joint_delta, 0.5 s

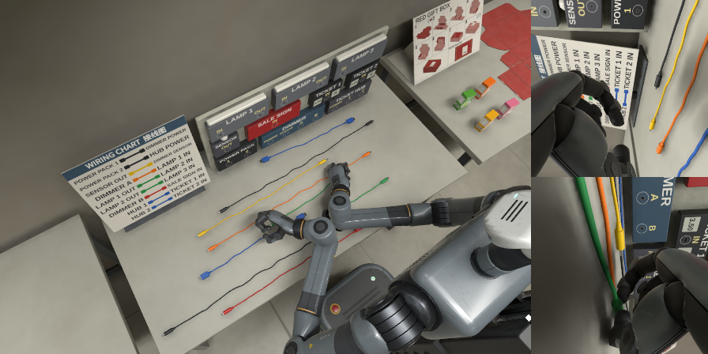R joints 18 8 -55 79 -48 -100 49, 513 -121 7, 6 -78 -62, 97 -11 23, 0, tips 17 41 107, 26 64 109, 6 44 74, -13 40 66. L joints 5 45 -45 121 -35 -94 38, 484 295 107, 16 77 -61, -98 3 -22, 10, tips 18 -27 107, 26 -65 109, 6 -44 75, -13 -40 67. Torso joints 641. Base. Camera 185 489 1279, 35 -25 -90, -58 -81 0

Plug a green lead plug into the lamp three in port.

R501499500497502500498501t501505497i499493497m500500494r500500494 L501500500500500500500501t500500500i500500500m500500499r500500499 B500500500
